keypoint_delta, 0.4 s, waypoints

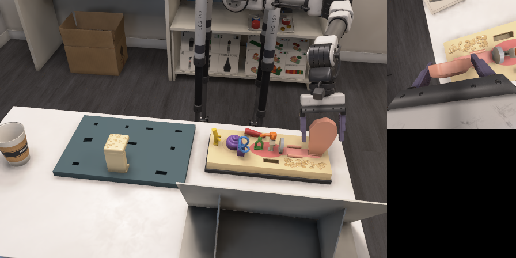R 362 705 781, 7 87 -49, -98 16 13, 88. Base. Camera 813, 0 65 76, 100 0 0

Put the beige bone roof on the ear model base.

R500475500500500500500500500 B500500500
